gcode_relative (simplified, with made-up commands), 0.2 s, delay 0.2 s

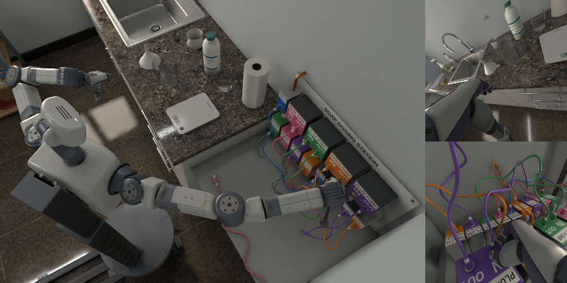R 425 -905 230, 43 -76 -48, 34 63 -70, 1, tips 18 36 124, 16 60 126, 7 45 63, -11 43 56, -22 42 51. L 401 199 272, 0 0 -100, -100 0 0, 96, tips 15 12 123, 21 -106 124, 4 -106 125, -13 -107 122, -28 -104 102. Base. Camera -152 -688 1375, 42 26 -87, 47 -88 -4

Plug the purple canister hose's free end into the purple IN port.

T1 G91 G1 X2.9 Y-1.4 Z0.2 A0.1 B-0.8 C0.4 S0.0
